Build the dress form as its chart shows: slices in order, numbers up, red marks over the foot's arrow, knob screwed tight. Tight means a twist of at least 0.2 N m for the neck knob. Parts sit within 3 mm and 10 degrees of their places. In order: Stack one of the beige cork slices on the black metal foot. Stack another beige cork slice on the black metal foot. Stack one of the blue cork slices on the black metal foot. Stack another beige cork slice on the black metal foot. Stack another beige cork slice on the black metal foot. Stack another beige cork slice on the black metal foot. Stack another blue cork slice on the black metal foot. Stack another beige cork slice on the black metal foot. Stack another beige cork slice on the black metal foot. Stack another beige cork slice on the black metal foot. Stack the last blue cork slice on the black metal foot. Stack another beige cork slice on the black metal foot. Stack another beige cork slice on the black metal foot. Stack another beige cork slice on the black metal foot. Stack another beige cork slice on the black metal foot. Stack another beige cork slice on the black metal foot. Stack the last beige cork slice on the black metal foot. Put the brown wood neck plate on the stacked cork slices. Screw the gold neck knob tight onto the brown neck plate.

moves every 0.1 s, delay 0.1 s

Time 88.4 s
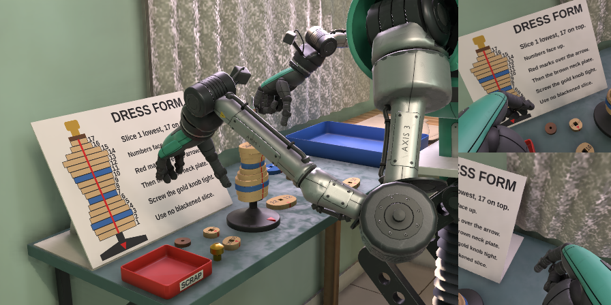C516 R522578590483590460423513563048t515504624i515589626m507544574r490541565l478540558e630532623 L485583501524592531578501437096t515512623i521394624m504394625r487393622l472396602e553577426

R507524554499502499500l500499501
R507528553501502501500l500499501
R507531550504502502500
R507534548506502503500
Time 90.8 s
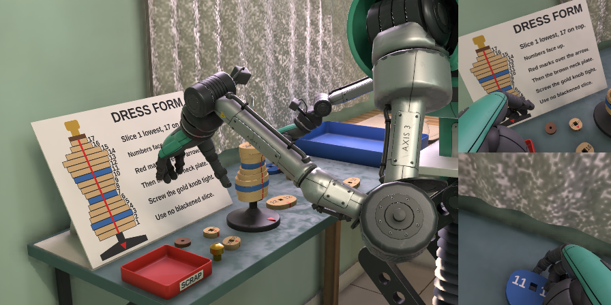C516 R529622642473592471427500568037t515512624i516584626m507544574r490541566l479539560e634544619 L485583501524592531578501437096t515512623i521394624m504394625r487393622l472396602e553577426

R500490498t500507500i500492500m500500498r500500497l500501498
R499480495t500512499i500490499m500500497l501500497
R498469486t501512499m500500497r500500497l501501497
R497463476501500501500t501513499i501488499m500500497r500500497l501501497e512485505
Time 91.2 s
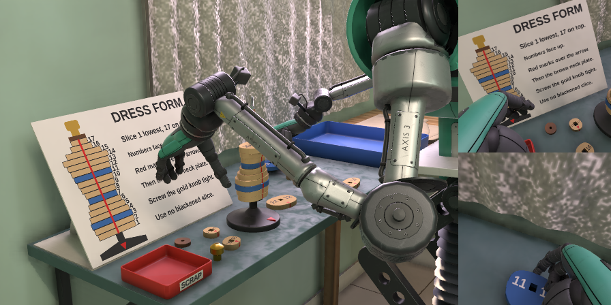C516 R529617641474592471427500568035t515512624i515582626m507544572r490541564l479539557e636543620 L485583501524592531578501437096t515512623i521394624m504394625r487393622l472396602e553577426

R496460465503499502500m500500497r500500497e514487504
R495462458505498503500m500500497r500500497l500500498
R495464453507498503500m500500497r500500497l500500498
R494465451507499503500
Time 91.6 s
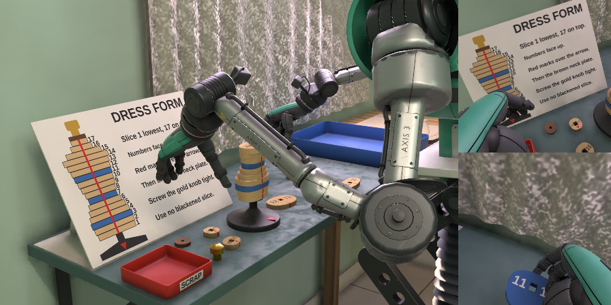C516 R527602627471593476426494567035t515513624i515582625m507544568r490541560l479540555e641539621 L485583501524592531578501437096t515512623i521394624m504394625r487393622l472396602e552578426

R494466450506499503500m500500497r500501497l500501498
R494466451505498502500
R495464453504497501500m500500497l500501498
R494462455e485495503
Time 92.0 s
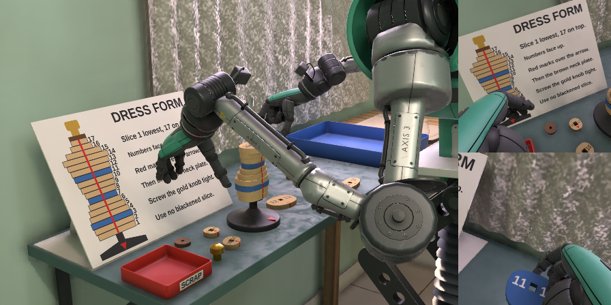C516 R525588607468593484425486565035t515513624i515582626m507544565r490541557l478541552e641539621 L485583501524592531578501437096t515512623i521394624m504394625r487393622l472396602e552578426

R494461456499498500500m500501498r500501499
R494460457497498499500
R494459459496498497500
R494458460495498497500
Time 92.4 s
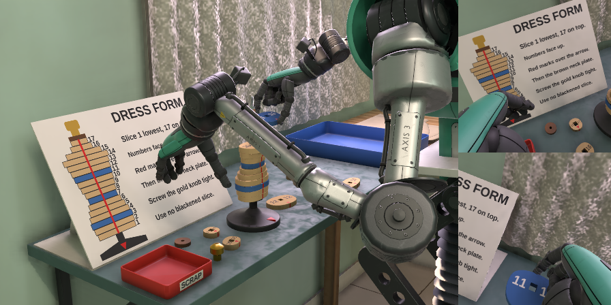C516 R522573590469593482424487563035t515513624i515582626m507545563r490542556l478542551e634537622 L485583501524592531578501437096t515512623i521394624m504394625r487393622l472396602e552577426

R493458460493498496500e465488500
R492459460493498496500e463486498
R490462458494499497500e458487494
R488467455495499497500e455489490
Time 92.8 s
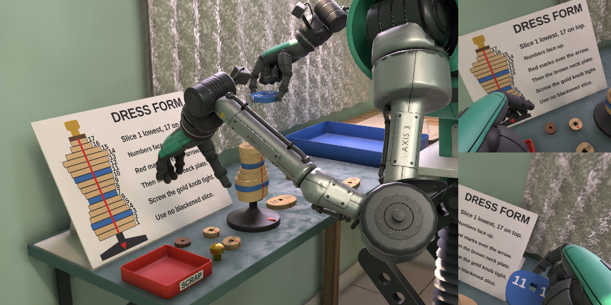C516 R520556573474593473422496562036t515513624i515582626m507545563r490542556l478542551e620533622 L485583501524592531578501437096t515512623i521394624m504394625r487393622l472396602e552578426

R486478452497499498500e452492485
R485487453e454494482
R487497460
R490501471
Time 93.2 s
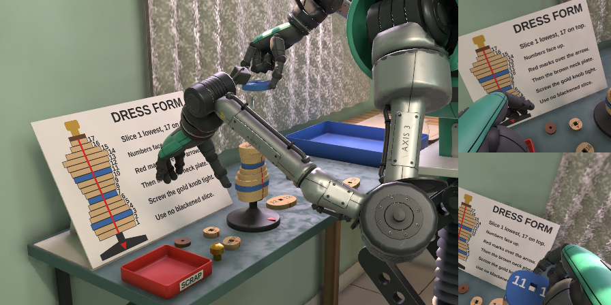C516 R514548554476592470421500562036t515513624i515582626m507545563r490542556l478542551e602530616 L485583501524592531578501437096t515512623i521394624m504394625r487393622l472396602e553577426

R494502485
hold
R500500500
hold
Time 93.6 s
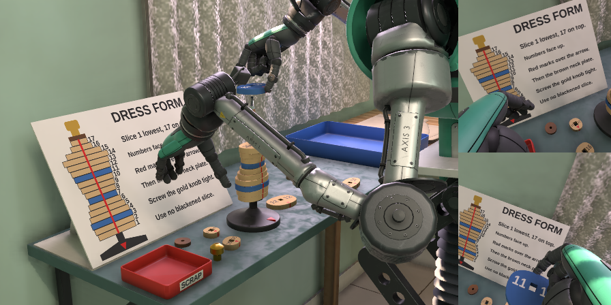C516 R512549549476592470421500562036t515513624i515582626m507545563r490542556l478542551e594530612 L485583501524592531578501437096t515512623i521394624m504394625r487393622l472396602e552577426

hold
R501502499
R501505498
R501509498
R501513499
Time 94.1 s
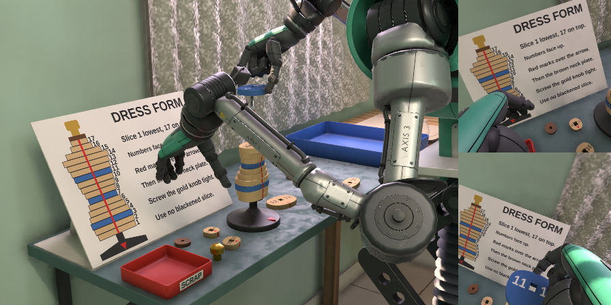C516 R512550549476592469421500562036t515513624i515582626m507545563r490542556l478542551e595530612 L485583501524592531578501437096t515512623i521394624m504394625r487393622l472396602e552577426

R501517500
R500519500
R500519500
R500520500
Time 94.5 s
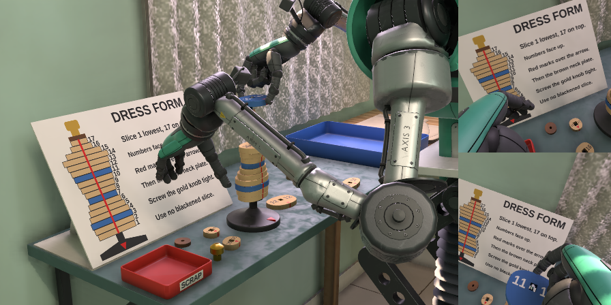C516 R512556548476592469421500562036t515513624i515582626m507545563r490542556l478542551e596533612 L485583501524592531578501437096t515512623i521394624m504394625r487393622l472396602e552577426

R501526500e506509501
R501533500
R500537500
R500536500
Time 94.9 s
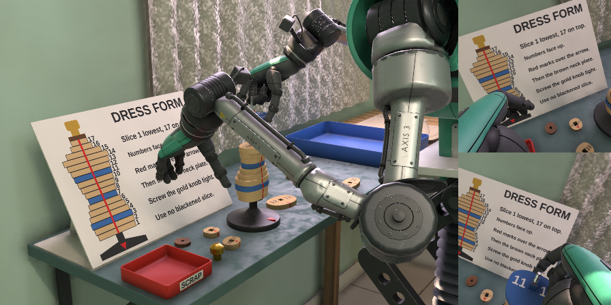C516 R512567548476592470421500562035t515513624i515582626m507545563r490542556l478542551e598538612 L485583501524592531578501437096t515512623i521394624m504394625r487393622l472396602e552577426

R501525500
R501513500
hold
hold
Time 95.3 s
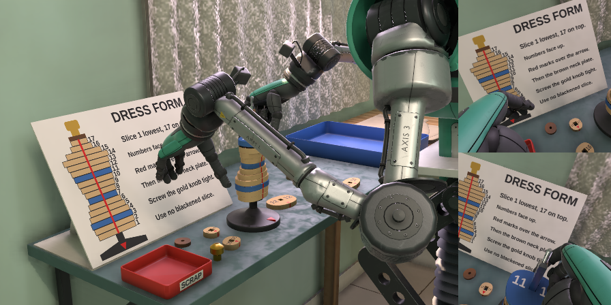C516 R512577548476592470421500562035t515513624i515582626m507545563r490542556l478542551e600543611 L485583501524592531578501437096t515512623i521394624m504394625r487393622l472396602e552577426

hold
R500500500t500509499i501491499
R500501500t500503500i500497500
R500500500t500499500i500501500
R501498501t500499500i500501500
R503493504t500498500i500502500
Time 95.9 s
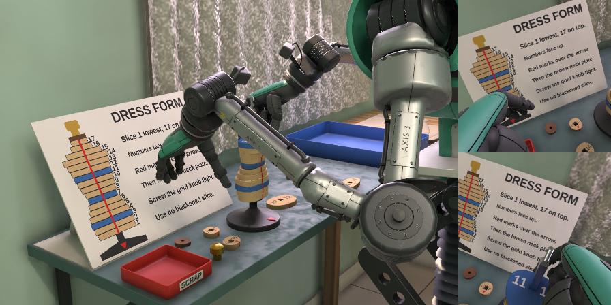C516 R512578548476592470421500562037t515512624i515583626m507545563r490542556l478542551e600543611 L485583501524592531578501437096t515512623i521394624m504394625r487393622l472396602e552577426

R506488508t500498500i500502500
R513485518t500494500i500505500m500499502r500499501l500499501e518489513
R520489527500501500500i500503500m500499506r500497503l500499504e530488518
R524506535500503500500r500499506l500499503
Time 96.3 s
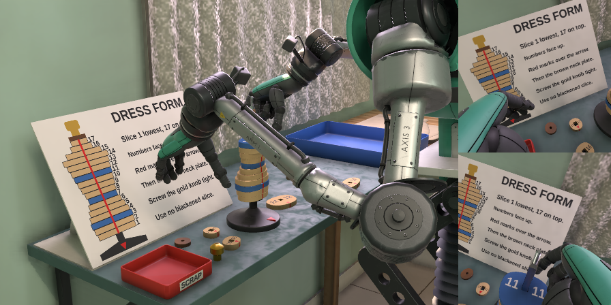C516 R515574552476592470421500562041t515509624i515586626m507545563r490542556l478541551e603541614 L484583501524592531578501437096t515512623i521394624m504394625r487393622l472396602e552577426

R524526536500505500500m500500506r500499505l501499506
R520543532499507500500m500500506
R516551526499508500500r500500502l501499504
R512556520500508500500r500500502l500500502e522517497
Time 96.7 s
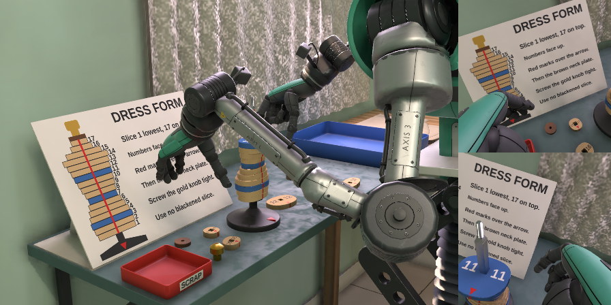C516 R524582565474592471425500566046t515505624i515588626m507544571r490540562l479540557e619542619 L485583501524592531578501437096t515512623i521394624m504394625r487393622l472396602e553577426

R510557516501508500500m499500501r500500502l500500501e515517495
R508555513500507500500r500500502e510518493
R507552510500506500500m500500501e508519492
R505543507500504500500e505516492
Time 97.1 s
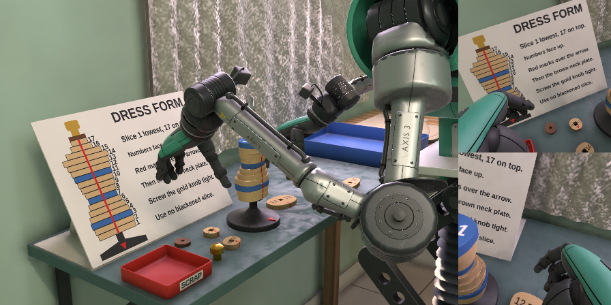C516 R528604573471592474433500574046t515505624i515588626m506544574r490540565l479539559e627549617 L485583501524592531578501437096t515512623i521394624m504394625r487393622l472396602e553577426

R503531503e502512493
R501517501500501500500e500506496
hold
hold
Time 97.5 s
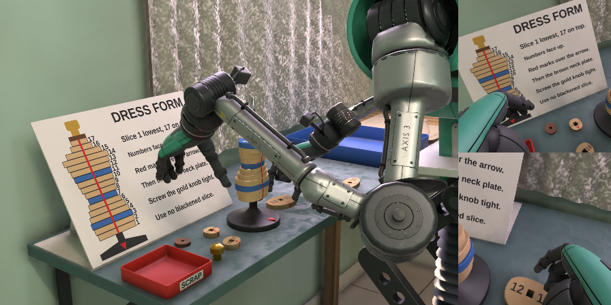C516 R529618575471592475435500576046t515505624i515588626m506544574r490540565l479539559e628554614 L485583501524592531578501437096t515512623i521394624m504394625r487393622l472396602e552577426

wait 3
R500499501
hold
hold
R500499500
hold
hold
R500504500t500505500i500496500
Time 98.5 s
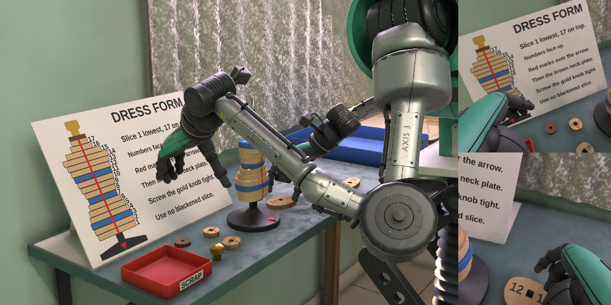C516 R529618575470592475436500577046t515505624i515588626m506544574r490540565l479539559e628554614 L485583501524592531578501437096t515512623i521394624m504394625r487393622l472396602e553577426

R499508501
R500510501i500496500
R500509500t500504500i500495500
R500508499t500504500
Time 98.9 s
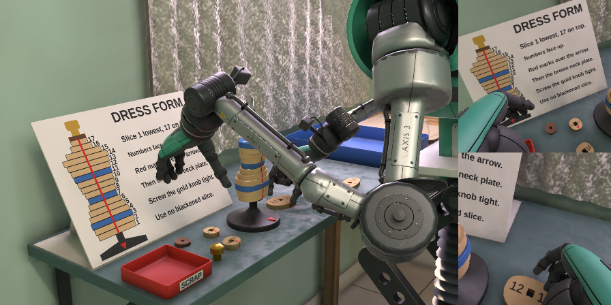C516 R529620575470592475436500577039t515510624i515584626m506544574r490540565l479539559e628555614 L485583501524592531578501437096t515512623i521394624m504394625r487393622l472396602e553577426

R500505499i500495500
R500503500t500503500i500495500
Rt500503500i499500500
Rt500502500i500498500
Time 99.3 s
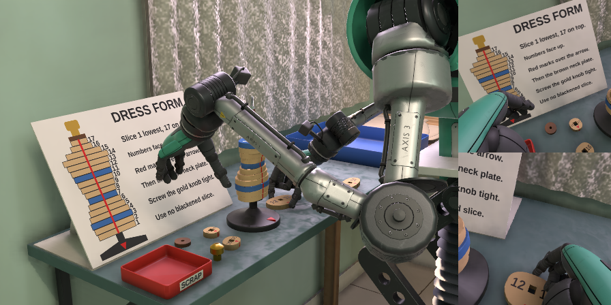C516 R529622575470592475436500577034t515513624i515580626m506544574r490540565l479539559e628556613 L485583501524592531578501437096t515512623i521394624m504394625r487393622l472396602e553577426

R500498500t500507499i500493499m500500498r500500499l500500499
R500490500t501511499i501488499m500500497r500500497l500500497
R500479500m500500497l501500497
R499465498502499501500t500512499i501487499m500500497r500500497e499487508
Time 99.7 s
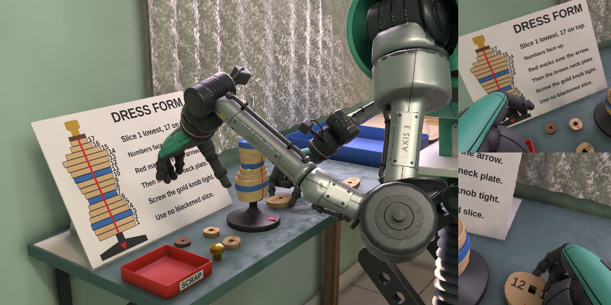C516 R529620575470592475436500577032t515514624i515578625m506544572r490540564l479539557e628555613 L485583501524592531578501437096t515512623i521394624m504394625r487393622l472396602e553577426

R498454496504498502500i501488498m500500497r500500497l501501498e497484509
R497446494506497503500m500500497l500500498e494483508
R496442492508496504500m500500497r500500497l500500498e492484507
R495441491509495504500t501513498m500500497r500500497l500500498e488483507
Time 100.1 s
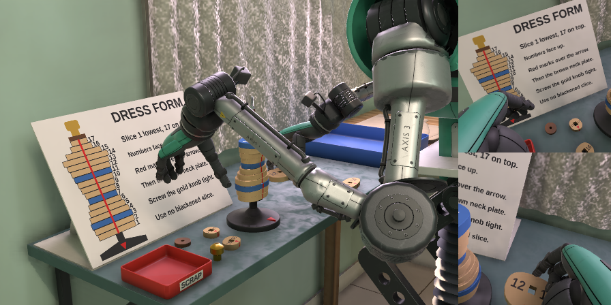C516 R528599573467593481433492574032t515514624i515578625m506544568r491540560l479540554e626548617 L485583501524592531578501437096t515512623i521394624m504394625r487393622l472396602e553577426

R495441490508494503500e486482506
R494441491504494501500m500500497r499501498l500501498e486479506
R494441491500494499500e486476506
R493441492497494497500e485475506
